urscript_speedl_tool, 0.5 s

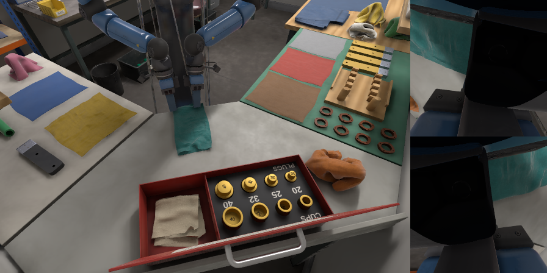R -143 605 660, 13 94 -30, 19 -32 -93, 19. L -46 604 678, 0 94 -34, -18 33 93, 15. Base. Camera 625, -1 77 64, 100 2 0

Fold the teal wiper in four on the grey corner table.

speedl(in_tool([0.000, -0.007, -0.003, 0.00, 0.00, 0.00]), a=5) # right
rq_move(255) # right
speedl(in_tool([0.000, 0.008, -0.004, -0.01, 0.01, 0.00]), a=5) # left
rq_move(255) # left
set_base([0.000, 0.000, 0.000])
